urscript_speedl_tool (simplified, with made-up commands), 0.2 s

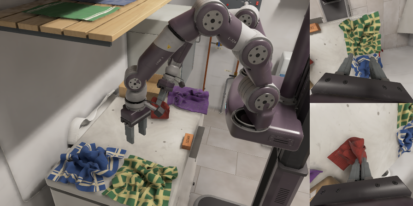R 41 727 1126, -34 85 -40, -45 -52 -73, 7. L -51 583 690, 0 100 0, -64 0 -77, 50. Base. Camera 812, 1 54 84, 100 -2 0

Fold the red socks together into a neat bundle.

right: speedl(in_tool([-0.004, -0.034, 0.006, -0.23, -0.07, 0.23]), a=5)
right: rq_move(243)
left: speedl(in_tool([0.000, 0.000, 0.000, 0.00, 0.00, 0.00]), a=5)
left: rq_move(120)
set_base([0.000, 0.000, 0.00])
